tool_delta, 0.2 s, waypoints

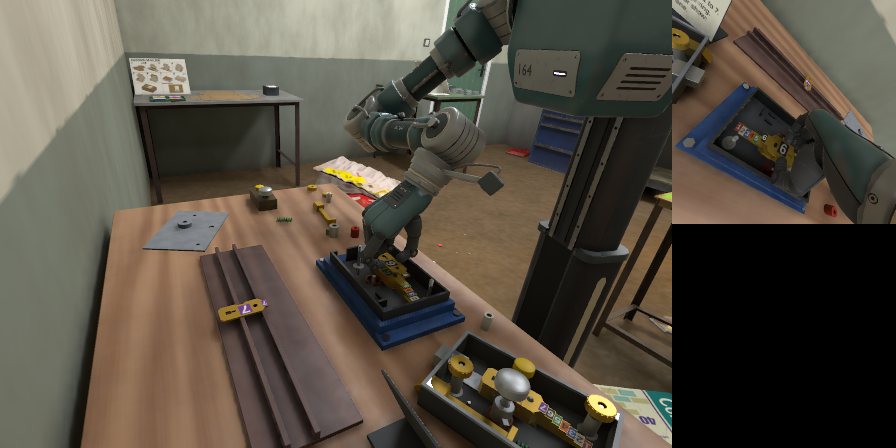R 101 323 498, 4 99 9, -89 8 -44, 12, tips 17 28 107, 17 65 108, 6 44 66, -10 42 60, -21 40 54. Base. Camera 361, 2 45 89, 100 -4 0

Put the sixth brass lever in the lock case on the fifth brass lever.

R499500505500500500496t500502498i500496499m500500500r500500500l500500500 B500500500
